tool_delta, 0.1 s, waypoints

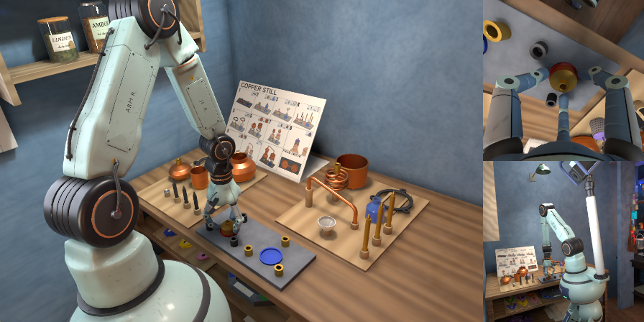R -91 648 793, 1 100 -1, -64 2 77, 53, tips 0 -34 146, 30 17 146, -30 18 146. Base. Camera 1472, -4 49 87, 100 8 0

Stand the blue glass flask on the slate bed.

R500500490499501500501t500500500i500500500m500500500 B500500500
